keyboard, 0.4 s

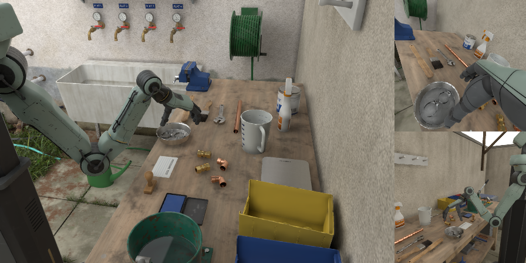R -93 629 1140, -10 96 26, 93 0 37, 113, tips 20 -12 148, 28 120 150, 5 120 150, -16 121 146. Camera 749, -2 52 86, 100 3 0

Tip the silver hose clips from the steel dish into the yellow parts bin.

> a15 f6 w17 q1 z2 thumb 0 -14 -7 index 0 14 -8 middle 0 14 -7 ring 0 14 -7
